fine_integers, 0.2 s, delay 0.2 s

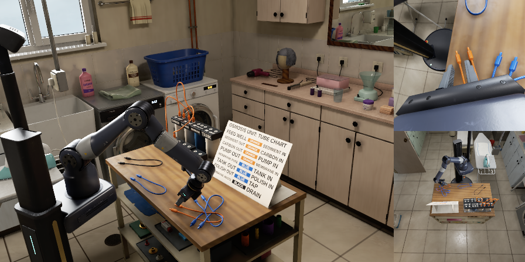R 235 -399 66, 3 60 -80, 100 -4 1, 28. Base. Camera -859 -1200 935, 78 50 -37, 51 -86 -6
23451,-39854,6593,-18861,-18267,-6468,2772,0,0,0

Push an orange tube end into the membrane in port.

23226,-40137,5818,-18917,-18191,-6381,2772,1,1,-1
